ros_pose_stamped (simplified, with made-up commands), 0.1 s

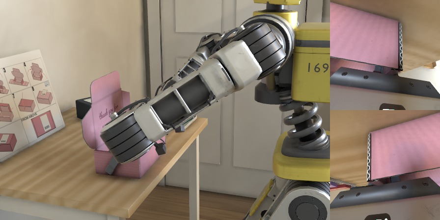R 456 -110 21, 55 1 -83, -2 100 0, 23. L 452 100 22, 56 1 -83, -2 100 0, 9. Base. Camera -73 1049 510, 34 -90 -29, -94 -35 -3
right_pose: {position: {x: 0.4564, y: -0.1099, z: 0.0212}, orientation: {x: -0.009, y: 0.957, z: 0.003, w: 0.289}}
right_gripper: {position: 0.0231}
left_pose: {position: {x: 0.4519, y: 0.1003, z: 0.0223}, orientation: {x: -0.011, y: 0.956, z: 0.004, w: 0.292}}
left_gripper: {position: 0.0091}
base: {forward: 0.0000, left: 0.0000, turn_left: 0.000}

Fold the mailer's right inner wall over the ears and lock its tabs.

right_pose: {position: {x: 0.4577, y: -0.1105, z: 0.0378}, orientation: {x: -0.010, y: 0.961, z: 0.001, w: 0.276}}
right_gripper: {position: 0.0389}
left_pose: {position: {x: 0.4525, y: 0.0999, z: 0.0211}, orientation: {x: -0.008, y: 0.953, z: 0.003, w: 0.304}}
left_gripper: {position: 0.0000}
base: {forward: -0.0001, left: 0.0000, turn_left: 0.000}
